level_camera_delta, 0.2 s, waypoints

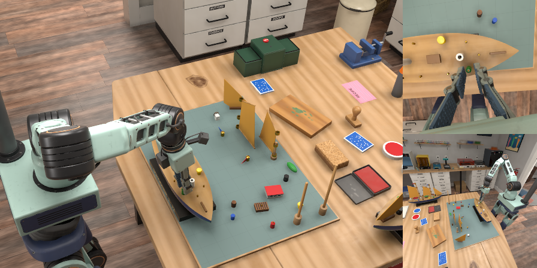R -19 1118 969, 15 98 10, 55 0 -83, 21. Base. Camera 1254, 2 69 73, 100 -3 0

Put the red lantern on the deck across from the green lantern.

R520490480501500501500 B500500500
